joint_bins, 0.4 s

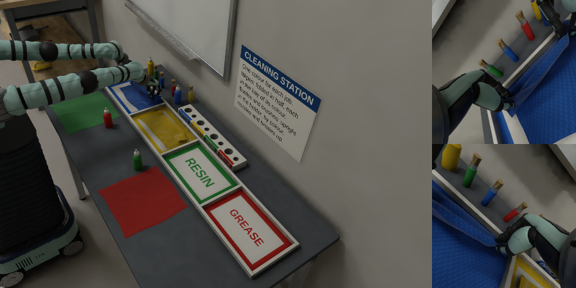R joints 103 27 -109 42 -100 44 -140, 754 -108 42, 1 6 -100, 100 -4 1, 1, tips 9 29 105, 18 37 104, 3 49 105. L joints 85 15 -40 38 55 -75 55, 739 58 48, -3 0 -100, -100 4 3, 0, tips 13 -26 105, 18 -39 105, 3 -38 106. Torso joints 171. Base. Camera 95 -1402 1066, 47 56 -68, 80 -60 7

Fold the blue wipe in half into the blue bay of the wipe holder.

131 134 127 141 129 132 129 0 128 128 128 128 128 128 128 128 128 126 128 132 132 137 112 131 1 128 128 128 128 128 128 128 128 128 128 128 128 128
